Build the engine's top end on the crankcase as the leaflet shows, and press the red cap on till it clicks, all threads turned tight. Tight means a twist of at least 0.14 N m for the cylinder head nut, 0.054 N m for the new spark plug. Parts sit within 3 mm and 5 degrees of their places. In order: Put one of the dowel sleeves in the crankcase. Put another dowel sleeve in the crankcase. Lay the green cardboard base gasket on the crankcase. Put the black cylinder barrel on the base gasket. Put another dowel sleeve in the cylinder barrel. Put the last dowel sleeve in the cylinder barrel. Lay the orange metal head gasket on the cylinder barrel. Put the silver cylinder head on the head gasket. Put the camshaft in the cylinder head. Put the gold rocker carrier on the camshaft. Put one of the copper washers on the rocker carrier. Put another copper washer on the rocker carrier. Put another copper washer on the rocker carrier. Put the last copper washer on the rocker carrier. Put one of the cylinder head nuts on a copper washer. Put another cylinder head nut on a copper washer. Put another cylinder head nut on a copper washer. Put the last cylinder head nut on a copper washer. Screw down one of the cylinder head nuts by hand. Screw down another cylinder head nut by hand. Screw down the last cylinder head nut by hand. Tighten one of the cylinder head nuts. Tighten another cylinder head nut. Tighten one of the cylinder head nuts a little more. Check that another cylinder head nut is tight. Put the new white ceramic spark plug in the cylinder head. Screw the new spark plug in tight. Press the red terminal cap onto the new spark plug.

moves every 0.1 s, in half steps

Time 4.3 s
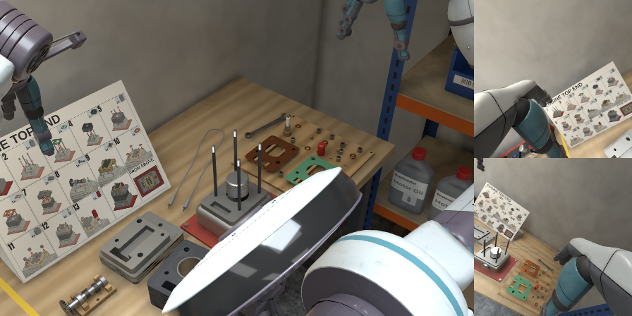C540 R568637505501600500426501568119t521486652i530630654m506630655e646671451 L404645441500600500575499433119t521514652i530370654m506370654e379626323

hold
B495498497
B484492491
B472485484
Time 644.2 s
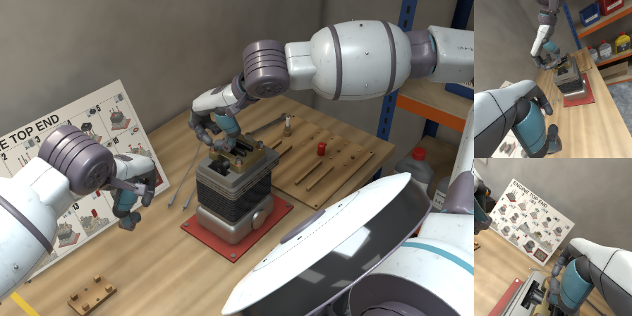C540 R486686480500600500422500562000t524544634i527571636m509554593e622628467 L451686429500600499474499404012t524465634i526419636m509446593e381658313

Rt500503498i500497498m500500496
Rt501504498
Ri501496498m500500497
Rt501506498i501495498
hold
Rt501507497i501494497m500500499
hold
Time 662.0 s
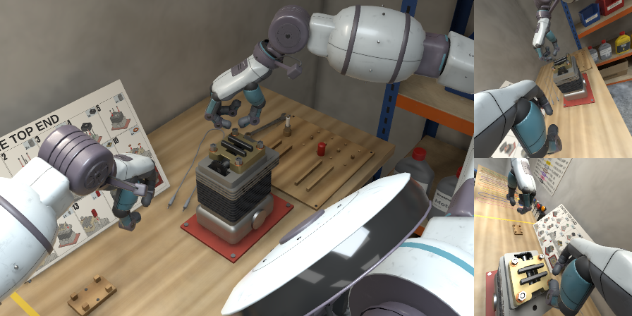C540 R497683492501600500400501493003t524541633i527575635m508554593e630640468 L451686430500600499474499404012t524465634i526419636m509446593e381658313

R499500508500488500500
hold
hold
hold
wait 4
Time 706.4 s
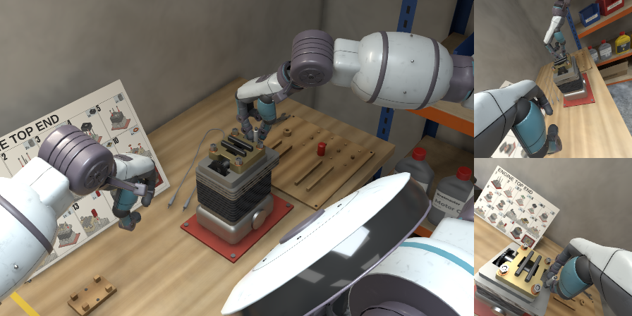C540 R509688492500600499424500565000t514548652i529569655m509556587e642648462 L451686430500600499474499404012t524465634i526419636m509446593e381658313

Rt510503499i495494498
Rt509505499
Rt508506498
Rt504497500i499501500
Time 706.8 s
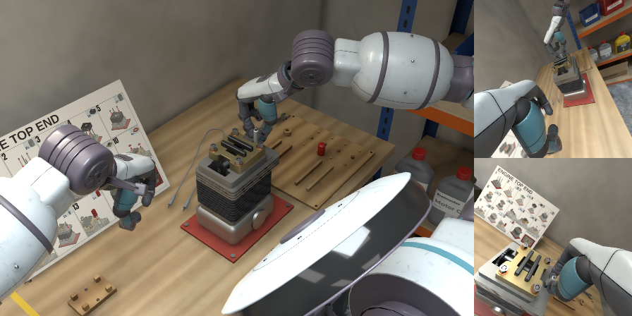C540 R509688492500600500424500565000t520545653i524571655m509556587e642648462 L452686430500600499474499404012t524465634i526419636m509446593e381658313

Rt503494500i500504500
Rt502495500i500505500
Rt497497500i504503500
Rt490502500i508499500
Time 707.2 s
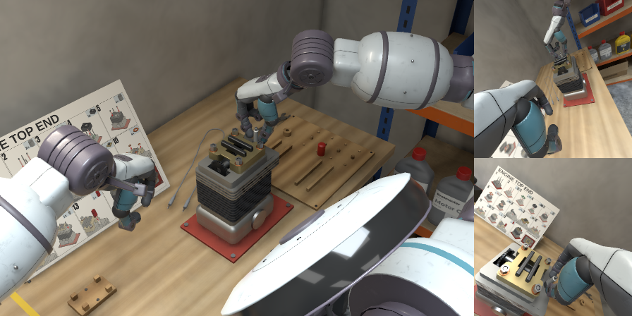C540 R509687492500600500424500565005t520540653i526575655m509556587e642648462 L451686429500600499474499404012t524465634i526419636m509446593e381658313

Rt487506500i511494500
Rt489507500i509493500
Rt497508500i504493499
Rt504508499i498492498
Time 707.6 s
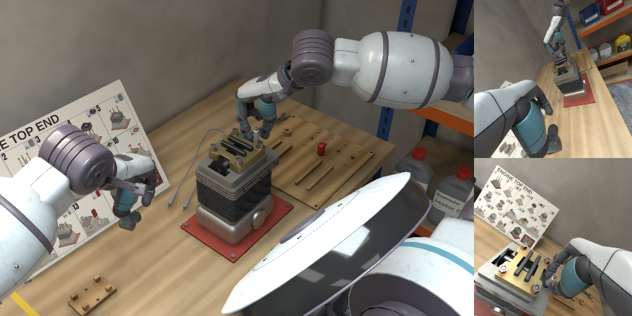C540 R509688493500600499424501566000t509548653i536568655m509556587e642648462 L452686430500600499474499404012t524465634i526419636m509446593e381658313

Rt508509499i495490497
Rt508504500i496494499
hold
Rt507502499i497495498
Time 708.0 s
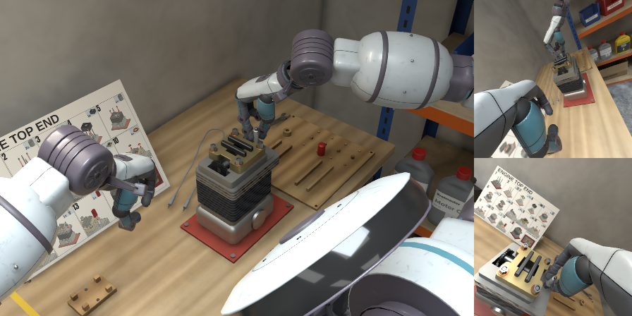C540 R509687492500600500424500565000t512550653i533566656m509556587e642648462 L451686430500600499474499404012t524465634i526419636m509446593e381658313

Rt507502499i496496497
Rt509502498i496496497
Ri496495497
Rt510504499i496494498
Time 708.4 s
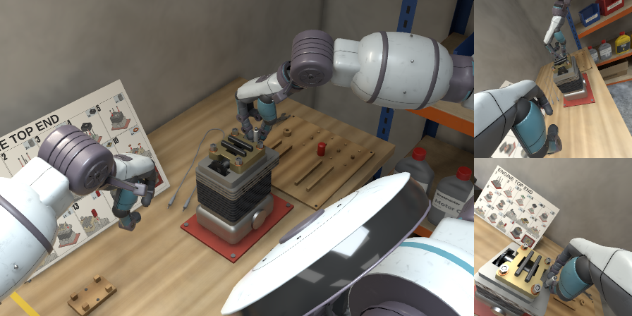C540 R509688492500600499424500565000t516547652i528569655m509556587e642648462 L451686430500600499474499404012t524465634i526419636m509446593e381658313

Rt509505499
Rt509506498i498493498
Rt505498500i499501500
Rt504495500i499503500
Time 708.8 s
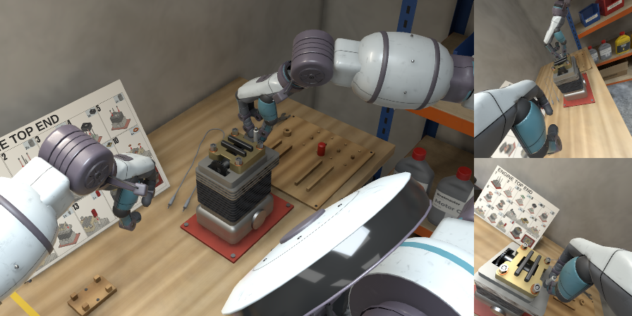C540 R509688492500600499424500565000t520544653i524571655m509556587e642648462 L452686430500600499474499404012t524465634i526419636m509446593e381658313

Rt502494500i499505500
Rt499496500i502503499
Rt492500500i506500500
Rt488505500i511496500
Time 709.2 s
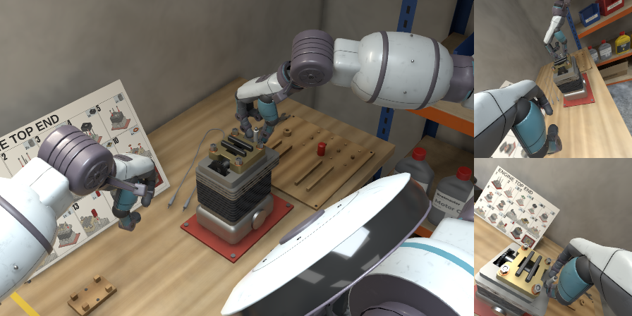C540 R509687492500600499424500565005t517540653i528574655m509556587e642648462 L451686429500600499474499404012t524465634i526419636m509446593e381658313

Rt488508500i511493500
Rt493508499i506493499
Rt501508500i500493499
Rt507508499i496491498
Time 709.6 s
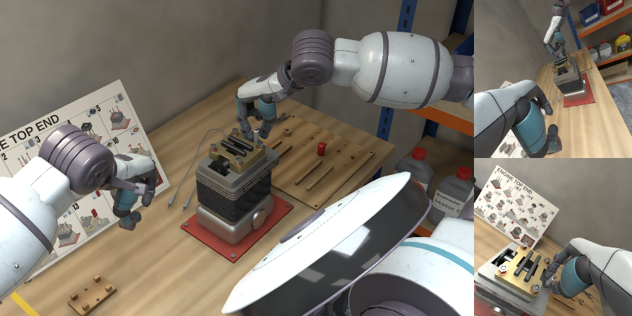C540 R509688493500600499424501565000t510549653i536567655m509556587e642648462 L452686430500600499474499404012t524465634i526419636m509446593e381658313

Rt508507499i495492498
Rt507503500i496495499
Ri497495498
Rt507502500i497496498
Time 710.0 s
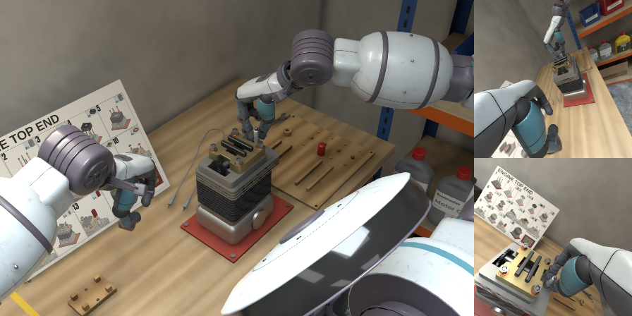C540 R509687492500600499424500565000t512550653i532567655m509556587e642648462 L451686430500600499474499404012t524465634i526419636m509446593e381658313

Rt508502499i496496498
Rt509502498i496495497
Rt510503498i496495497
Rt510504498i496494497
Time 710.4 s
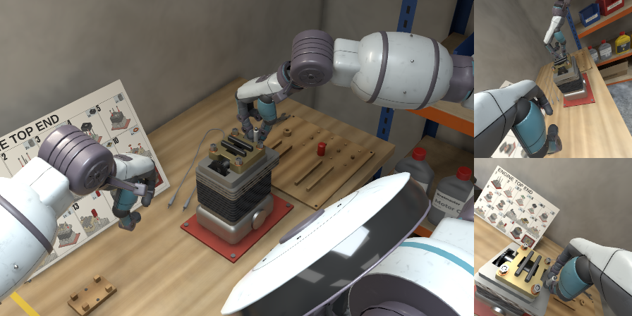C540 R509688492500600499424500565000t516546652i527570655m509556587e642648462 L451686430500600499474499404012t524465634i526419636m509446593e381658313

Rt509506498
hold
Rt504497500i500502500
Rt503494500i500505500
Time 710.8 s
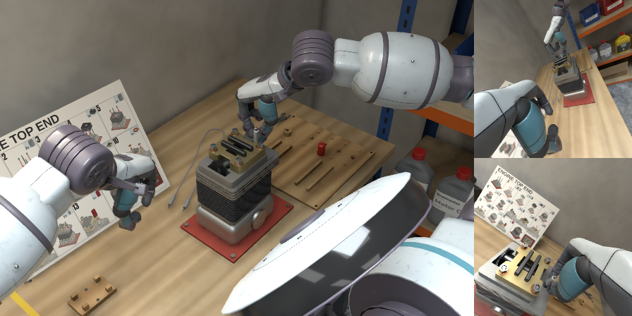C540 R509688492500600499424501565000t521544652i524572655m509556587e642648462 L452686430500600499474499404012t524465634i526419636m509446593e381658313

Rt501494500
Rt495498500i504502500
Rt489502500i509498500
Rt487507500i511494500
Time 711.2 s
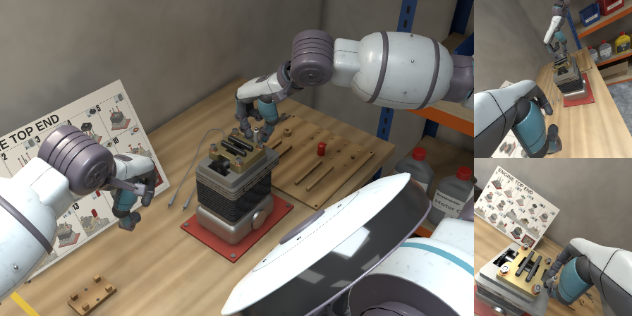C540 R509687492500600499424500565003t514541653i531574655m509556587e642648462 L451686430500600499474499404012t524465634i526419636m509446593e381658313

Rt491508500i508493500
Rt498508500i502493500
Rt505508499i498491498
Rt508508499i495491497
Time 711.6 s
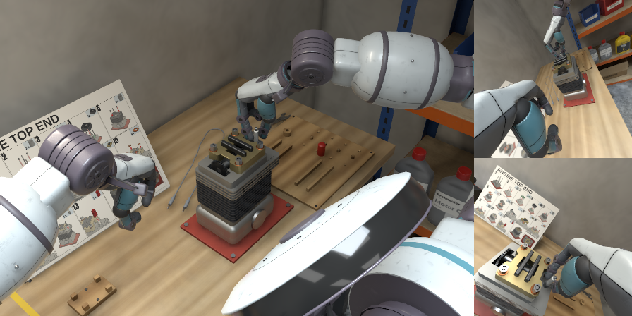C540 R509687492500600499424500565000t511551652i535566655m509556587e642648462 L451686430500600499474499404012t524465634i526419636m509446593e381658313

Rt508504500i496494498
hold
Rt507502499i497495498
Rt508502499i497495498
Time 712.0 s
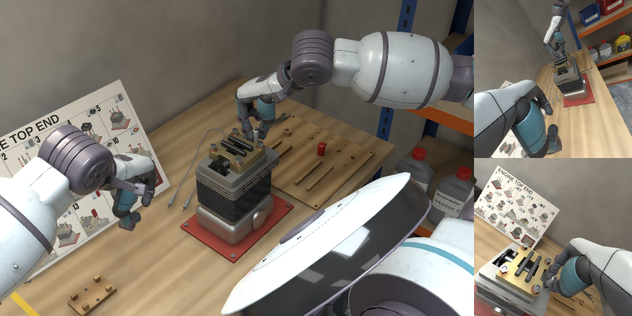C540 R509687492500600499424500565000t513550652i532567655m509556587e642648462 L451686430500600499474499404012t524465634i526419636m509446593e381658313

Rt509502499i496495498
Rt510503498i496495497
Rt510504498i496494497
Rt510505498i497494497
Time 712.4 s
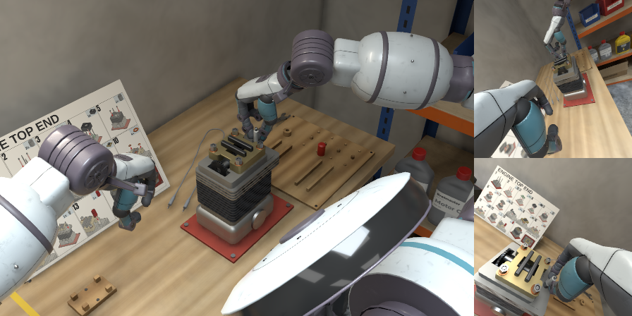C540 R509688492500600499424500565000t517546652i526570655m509556587e642648462 L452686430500600499474499404012t524465634i526419636m509446593e381658313

hold
Rt505498500i499501500
Rt503495500i499504500
Rt502494500i499505500
